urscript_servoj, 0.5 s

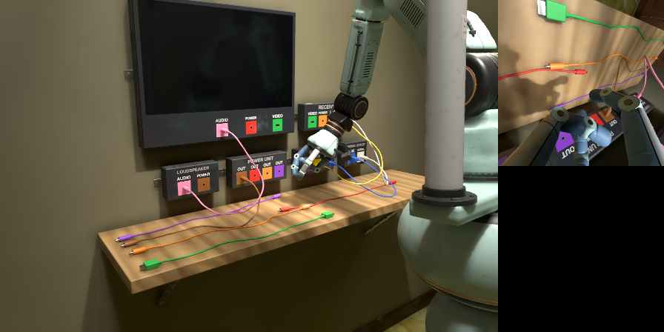R joints 13 35 124 -103 -38 28, 433 46 901, 21 55 -81, 31 75 59, 33, tips 0 28 102, 20 11 146, -20 11 146. Torso joints 312. Base. Camera -368 763 1171, 81 -54 -22, -56 -83 -1
servoj([0.2302, 0.6066, 2.1660, -1.8036, -0.6646, 0.4853])
rq_move(195)
set_thumb([0.000, 0.028, 0.102])
set_index([0.020, 0.011, 0.146])
set_middle([-0.020, 0.011, 0.146])
set_torso([0.312])
set_base([0.000, 0.000, 0.0000])

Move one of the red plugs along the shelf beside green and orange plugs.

servoj([0.1470, 0.7804, 2.0343, -1.8796, -0.6611, 0.4112])
rq_move(196)
set_thumb([0.000, 0.029, 0.102])
set_base([0.000, 0.000, 0.0003])
